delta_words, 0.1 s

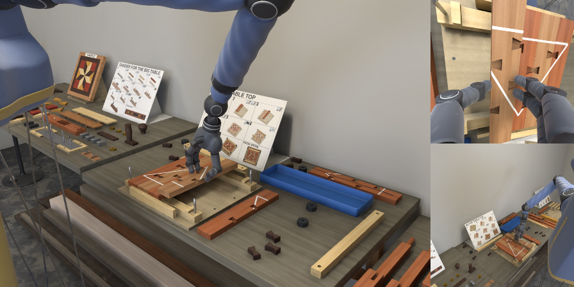R -60 626 1292, -21 97 16, -69 -26 67, 43, tips 0 -32 176, 15 33 179, -15 34 179. Base. Camera 724, -1 37 93, 100 2 0

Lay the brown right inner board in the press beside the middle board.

R down 6 tipleft 1 close 15t500529489i500472490m500474491 B500500500
